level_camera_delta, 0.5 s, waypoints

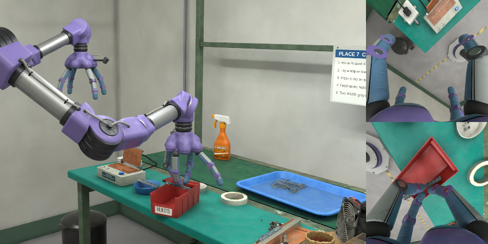R 5 509 1584, 0 100 0, 90 0 -44, 141, tips 0 -21 176, 11 5 178, 0 140 161, -17 -3 181. L -438 257 2026, 0 100 0, 66 0 -75, 195, tips 0 110 179, 110 0 179, 0 -110 179, -110 0 179. Camera 616, 0 19 98, 100 -1 0

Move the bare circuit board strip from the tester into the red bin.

R500563500500500499497t500502499i500500500m500501500r504496498 L500500500
